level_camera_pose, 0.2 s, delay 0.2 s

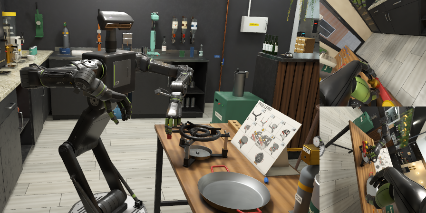R -141 422 1222, 37 91 -19, 62 -9 78, 27, tips 15 26 125, 21 68 126, 4 68 125, -13 69 122, -27 70 109. L 76 563 1499, 0 100 1, 19 -1 98, 32, tips 14 -23 124, 23 -70 125, 6 -70 125, -10 -40 66, -21 -39 59. Base. Camera 734, 1 28 96, 100 -5 0
R465605556537591481562491578027t500500500i500500500m500500500r500500500l500500500 L519641625500600501519499598032t500500500i500500500m500500500r500500500l500500500 B500500500

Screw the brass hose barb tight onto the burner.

Ri500501500m500501500 L519641625500600501451500587032r500500499l500500499
